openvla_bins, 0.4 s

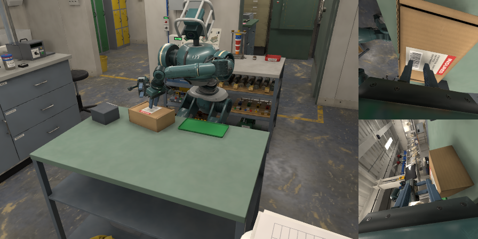R -226 -160 1595, 5 43 -90, 3 90 44, 40. L -146 -81 1510, -22 75 62, -63 37 -68, 28. Base. Camera 706, -3 -89 -45

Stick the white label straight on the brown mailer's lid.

106 117 139 128 128 128 93 128 129 129 128 128 128 65 128 128 128
